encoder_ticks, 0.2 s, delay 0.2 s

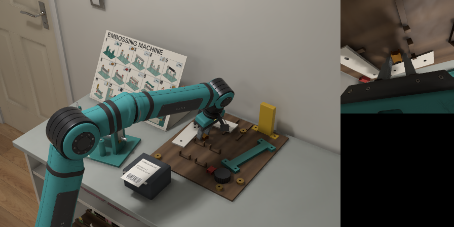R joints 35 15 90 19 78 -100, 700 -370 29, 15 27 -95, -87 49 0, 29. Base. Camera -660 -690 1117, 77 26 -58, 29 -96 -3
2452,2219,3071,2259,2930,907,29,0,0,2048

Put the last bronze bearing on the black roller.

2451,2218,3067,2259,2935,909,0,0,0,2048
